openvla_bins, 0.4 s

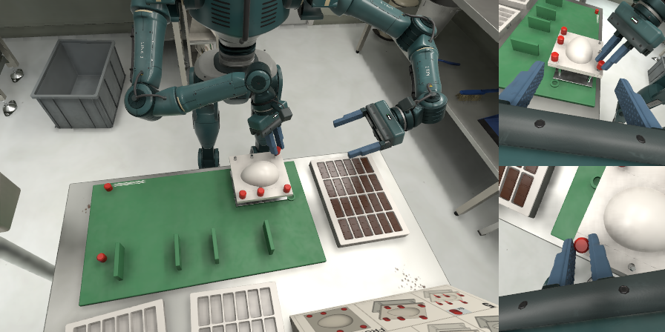R 78 -53 819, 27 77 58, -68 58 -45, 18. L 242 -71 732, -93 33 16, -21 -83 52, 90. Base. Camera 759, 6 -55 -83

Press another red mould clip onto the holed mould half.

128 136 138 128 128 128 1 128 128 128 128 128 128 208 128 128 128
